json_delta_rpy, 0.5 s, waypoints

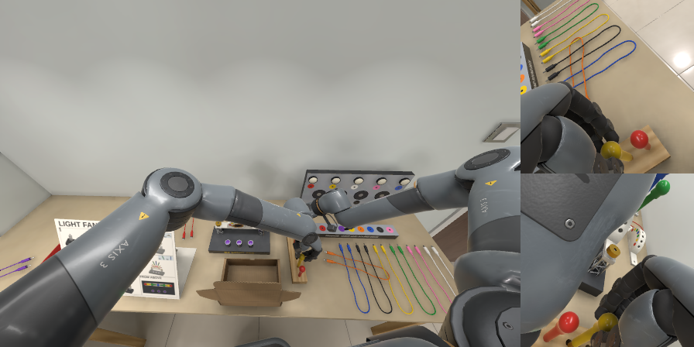R 501 -236 123, 3 0 -100, 44 90 1, 10, tips 17 32 124, 25 60 125, 6 58 125, -13 42 61. L 375 -211 130, -5 31 -95, 19 94 29, 12, tips 17 -32 123, 25 -62 124, 6 -59 124, -14 -43 57. Base. Camera 133 -14 781, 73 -13 -67, -17 -99 0

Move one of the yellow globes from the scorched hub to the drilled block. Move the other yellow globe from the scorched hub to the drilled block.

{"right": {"position": {"x": -1.4, "y": -0.9, "z": -15.5}, "grip": 0.04, "thumb": {"thumb_x": 0.4, "thumb_y": 4.0, "thumb_z": -0.9}, "index": {"index_x": 0.0, "index_y": -4.8, "index_z": -1.7}, "middle": {"middle_x": 0.0, "middle_y": -0.6, "middle_z": -0.2}, "ring": {"ring_x": 0.0, "ring_y": 0.0, "ring_z": 0.1}}, "left": {"position": {"x": 0.5, "y": -0.1, "z": -14.3}, "grip": 0.00, "thumb": {"thumb_x": 4.4, "thumb_y": -22.6, "thumb_z": -8.0}, "index": {"index_x": -2.0, "index_y": 19.5, "index_z": -8.0}, "middle": {"middle_x": 0.0, "middle_y": 5.5, "middle_z": -2.5}, "ring": {"ring_x": 0.1, "ring_y": -0.1, "ring_z": 0.0}}}
